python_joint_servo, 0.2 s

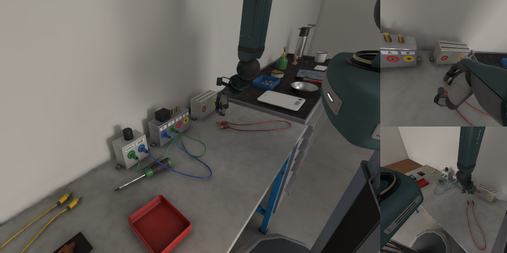R joints 32 55 124 -29 32, 447 -205 84, 13 30 -95, 53 -83 -19, 10, tips 18 29 107, 18 66 108, 6 43 74. Torso joints 858. Base. Camera 248 514 504, 35 -76 -54, -91 -41 -2
arm.servo_j([0.558, 0.968, 2.169, -0.512, 0.554])
arm.gripper.move(0.010)
arm.move_thumb(0.018, 0.029, 0.107)
arm.move_index(0.018, 0.066, 0.108)
arm.move_middle(0.006, 0.043, 0.074)
torso.move(0.858)
base.move(0.000, 0.000, 0.000)

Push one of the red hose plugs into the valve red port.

arm.servo_j([0.620, 1.056, 2.172, -0.699, 0.307])
